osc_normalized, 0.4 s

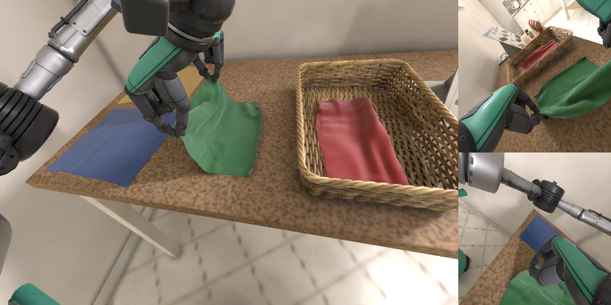R 413 217 913, 0 -1 -100, -15 99 -1, 0, tips 14 41 123, 17 55 124, 7 45 63, -10 43 56, -22 42 51. L 621 251 893, 0 -1 -100, -15 99 -1, 0, tips 14 -39 123, 17 -53 124, 7 -45 63, -10 -43 56, -22 -42 51. Base. Head 22 28. Camera 243 34 1093, 59 33 -74, 35 -93 -14

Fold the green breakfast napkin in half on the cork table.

[0.008, -0.016, -0.062, 0.039, 0.000, 0.000, 1.00, 0.000, 0.000, 0.000, 0.000, 0.000, 0.000, 0.000, 0.000, 0.000, 0.000, 0.000, 0.000, 0.000, 0.000, 0.000, 0.007, -0.007, -0.046, 0.038, 0.001, 0.000, 1.00, 0.000, 0.000, 0.000, 0.000, 0.000, 0.000, 0.000, 0.000, 0.000, 0.000, 0.000, 0.000, 0.000, 0.000, 0.000, 0.000, 0.000, 0.000, 0.000, 0.000]
